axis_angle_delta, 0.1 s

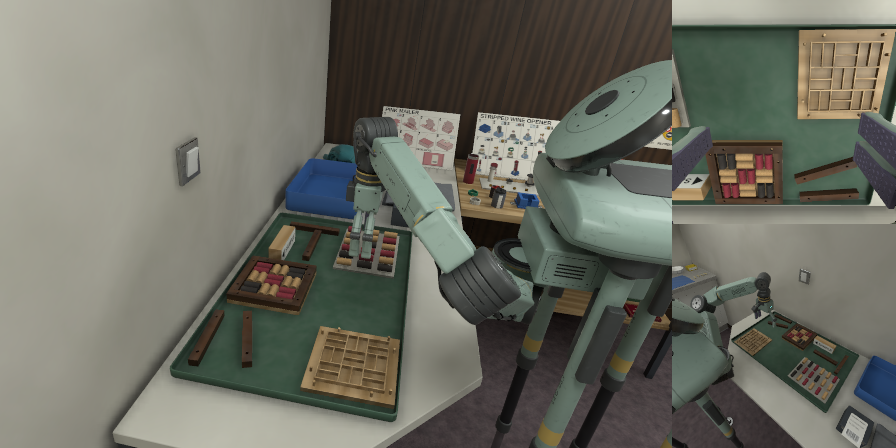R 574 21 251, 0 0 -100, 0 100 0, 120. Base. Camera 499 884 741, 14 -87 -46, -98 -19 6

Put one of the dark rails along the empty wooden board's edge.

position: -0.1 -0.1 0.0; rotation: 0.86 -0.51 0.01 0.1
base: 2.3 2.0 0.6
